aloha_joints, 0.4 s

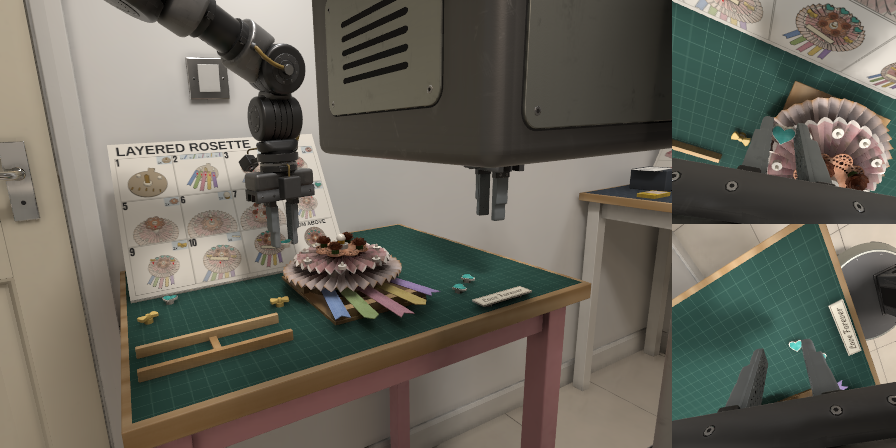R joints 101 37 -116 135 -70 -7 109, 378 -247 122, 0 0 -100, -97 23 0, 38. L joints 98 6 -120 89 -61 9 3, 535 82 89, 0 0 -100, 18 -98 0, 23. Torso joints 757. Base. Camera -167 301 279, 89 -41 -22, -43 -90 -5
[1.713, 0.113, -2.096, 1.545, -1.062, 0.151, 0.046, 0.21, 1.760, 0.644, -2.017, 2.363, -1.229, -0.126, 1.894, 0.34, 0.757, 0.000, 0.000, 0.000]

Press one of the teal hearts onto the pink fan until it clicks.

[1.738, 0.037, -2.083, 1.520, -1.071, 0.189, -0.046, 0.13, 1.760, 0.643, -2.017, 2.363, -1.229, -0.126, 1.895, 0.34, 0.757, 0.000, 0.000, 0.000]
